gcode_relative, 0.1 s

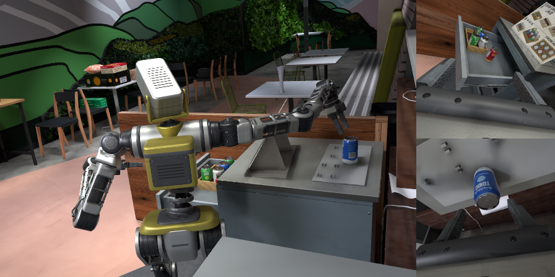R 284 -748 413, -23 -33 -91, 83 -56 0, 81. L 337 231 320, 60 -73 -33, -69 -68 25, 110. Base. Camera -1317 -150 950, 95 1 -31, -2 -99 -10

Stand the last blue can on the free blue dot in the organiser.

T1 G91 G1 X-1.6 Y-3.3 Z-7.9
